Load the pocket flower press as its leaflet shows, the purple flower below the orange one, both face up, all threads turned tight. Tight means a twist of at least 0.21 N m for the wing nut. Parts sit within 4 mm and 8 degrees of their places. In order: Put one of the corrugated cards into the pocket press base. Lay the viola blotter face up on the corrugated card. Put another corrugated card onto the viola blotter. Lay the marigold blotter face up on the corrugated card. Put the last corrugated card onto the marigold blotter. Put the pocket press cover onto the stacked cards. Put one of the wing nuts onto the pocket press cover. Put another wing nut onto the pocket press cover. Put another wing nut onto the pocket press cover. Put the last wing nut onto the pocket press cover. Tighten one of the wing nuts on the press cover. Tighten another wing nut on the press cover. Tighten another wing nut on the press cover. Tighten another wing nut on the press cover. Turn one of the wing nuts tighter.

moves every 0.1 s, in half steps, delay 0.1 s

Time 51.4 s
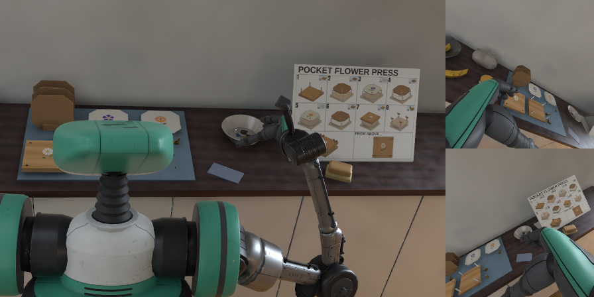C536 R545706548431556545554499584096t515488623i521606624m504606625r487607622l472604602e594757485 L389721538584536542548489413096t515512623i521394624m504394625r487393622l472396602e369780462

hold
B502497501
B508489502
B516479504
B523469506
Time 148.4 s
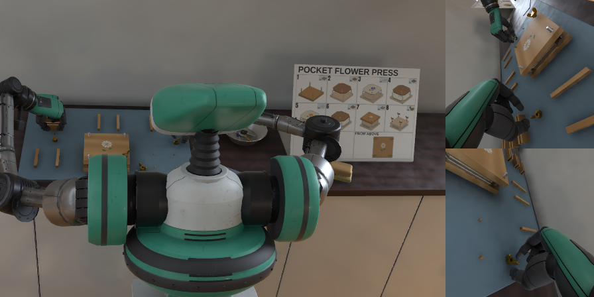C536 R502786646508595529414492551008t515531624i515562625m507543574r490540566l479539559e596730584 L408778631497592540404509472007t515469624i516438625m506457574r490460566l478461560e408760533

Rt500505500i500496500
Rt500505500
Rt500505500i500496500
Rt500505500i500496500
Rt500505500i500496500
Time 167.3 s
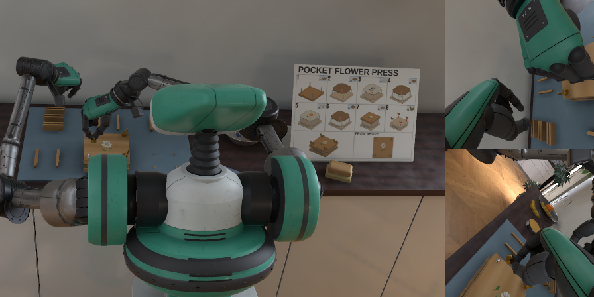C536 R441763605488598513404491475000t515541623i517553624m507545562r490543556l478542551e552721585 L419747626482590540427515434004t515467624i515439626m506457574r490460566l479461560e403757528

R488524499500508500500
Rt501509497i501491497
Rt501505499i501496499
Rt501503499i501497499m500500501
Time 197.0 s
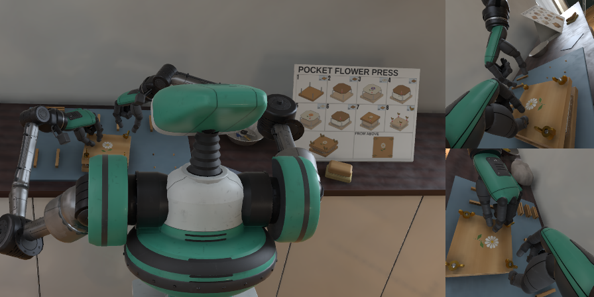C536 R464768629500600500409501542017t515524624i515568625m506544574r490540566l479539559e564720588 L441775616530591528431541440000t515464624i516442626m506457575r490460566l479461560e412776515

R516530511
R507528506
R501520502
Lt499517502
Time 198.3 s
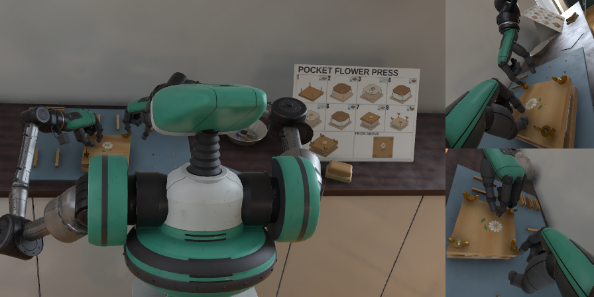C536 R472774629500600500409500542019t515524624i515573626m506544574r490540566l479539559e572722588 L441775616530591528431541440000t515464623i516442626m506457575r490460566l479461560e412777515

R498502483i500493499 L499520502
R492502483
R488502484i501494499
R483502487i501495500
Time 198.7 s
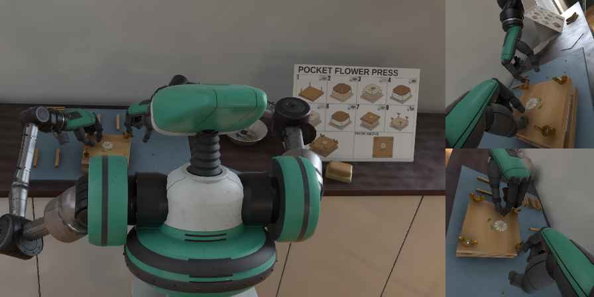C536 R472774626500600500410500543017t515524624i514569625m506543574r490540566l479539559e574722588 L441775615530591528431541440000t515463624i516442626m506457575r490460566l479461560e412776515

R478502488 L501522502
R477502492500500500500i501500500e482492499 L501520502
R476502496i500502500
R477502502i500505501 Lt499516502
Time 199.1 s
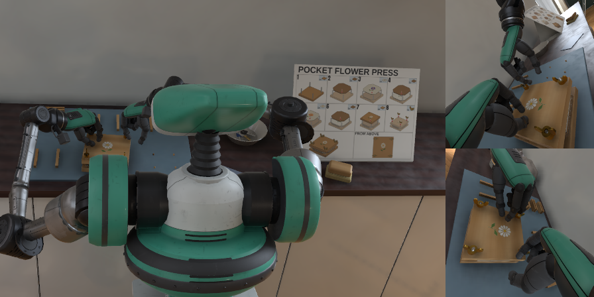C536 R468774623500600500410500543014t515524624i516562624m506543574r490540566l479539559e570721588 L441775616530591528431541440000t515464625i516442626m506457575r490460566l479461560e412776515

R480504505i499507501
R487504511i499508501
R491502516i499508501
R495502519
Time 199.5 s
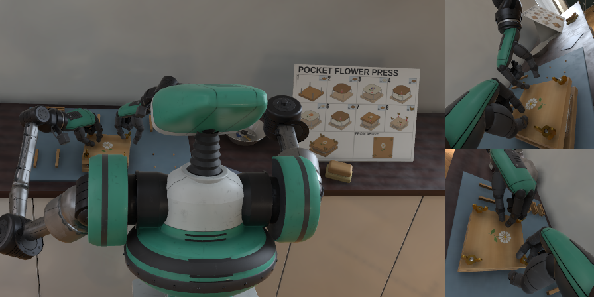C536 R465774624500600500410500543015t515524624i516566625m506544574r490540566l479539559e567721588 L441775616530591528431541440000t515463624i516442626m506457575r490460566l479461560e412776515

R499502520i499506501
R503502519i498505501
R507502521
R513504520 Lt499517503
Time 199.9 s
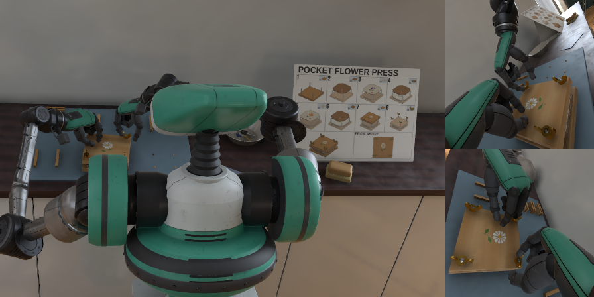C536 R465774627500600500409500542017t515524624i516569626m506544574r490540566l479539559e566722588 L441775616530591528431541440000t515463624i516442626m506457575r490460566l479461560e412776515

R518504517
R519502514 L501520502
R521502508i499498499
R520502501i500496499
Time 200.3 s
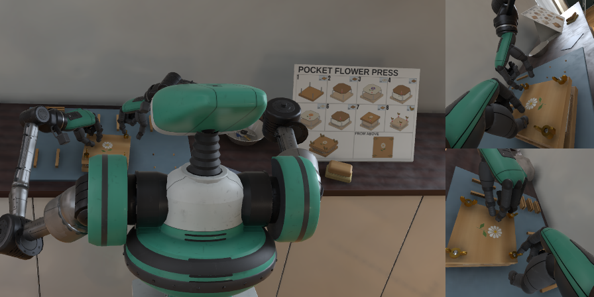C536 R468774630500600500409500543020t515524624i514575626m506544574r490540566l479539559e568723588 L441775616530591528431541440000t515464624i516442626m506457575r490460566l479461560e412776515

R519502499i500494499
R514502494i500493499
R509502488i501492499
R504502486i501491499e508490500
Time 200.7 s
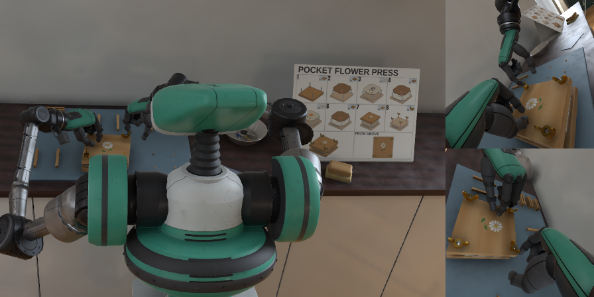C536 R472774629500600500410500543020t515524624i514574626m506543574r490540566l479539559e572723588 L441775616530591528431541440000t515464624i516442626m506457575r490460566l479461560e412776515

R500502485i501491499
R494502484i501492499 L502520501
R488502484
R483502485
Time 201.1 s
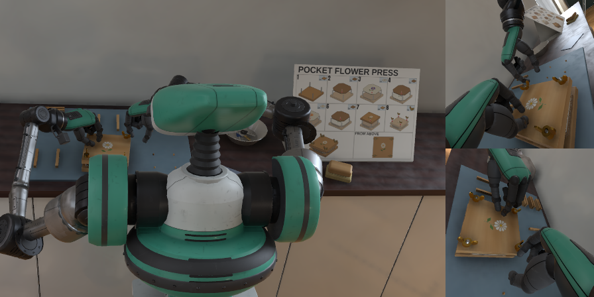C536 R472774625500600500410500543016t515524624i515567625m506543574r490540566l479539559e573721588 L441775616530591528431541440000t515464624i516442626m506457575r490460566l479461560e412776515

R478502488
R477502492i501500500
R477504494i500502500 Lt499516503
R479504501i500504500
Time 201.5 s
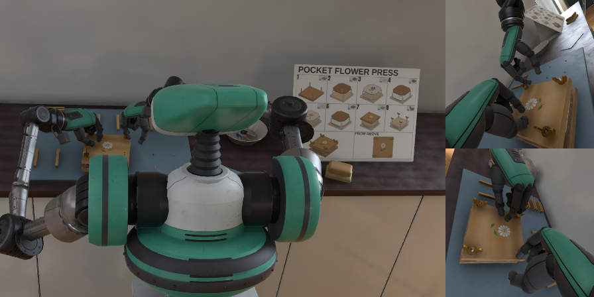C536 R469774623500600500410500543014t515524624i516562624m506543574r490540566l479539559e571721588 L441775615530591528431541440000t515464624i516442626m506457575r490460566l479461560e412776515

R480504505i499506501
R485504510i499508501
R489502516i499508502
R495502519i499508502
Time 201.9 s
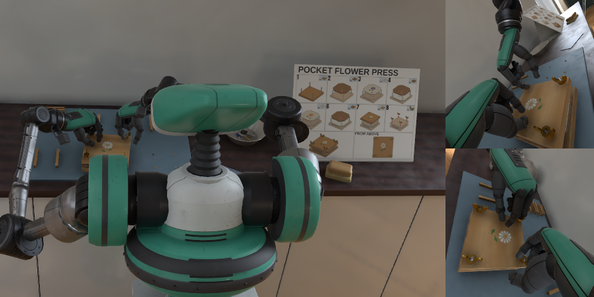C536 R465774624500600500410500543014t515524624i516564624m506544574r490540566l479539559e567722588 L441775615530591528431541440000t515463624i516442626m506457575r490460566l479461560e412776515

R499502520i499507501
R503504519i499506501 Lt500517503
R507504521
R513502520i498504500
